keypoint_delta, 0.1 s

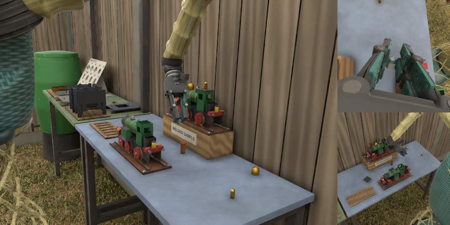R 46 288 1042, 14 80 -58, -97 0 -24, 19. Base. Camera 484, 0 26 97, 100 -2 0

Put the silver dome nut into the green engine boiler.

R483498507508491494525491492 B500500500
